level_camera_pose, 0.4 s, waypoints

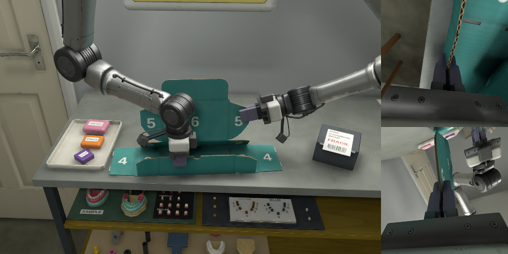R 160 562 886, -96 27 -2, -3 -17 -98, 2. L -33 649 773, 0 100 1, -4 -1 100, 3. Base. Camera 704, 0 57 83, 100 0 0
R540641471404527498497483402002 L492662443500600501496499600003 B500500500

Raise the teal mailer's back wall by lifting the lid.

R539639487404523483505457410000 L492663444501600502495498600000
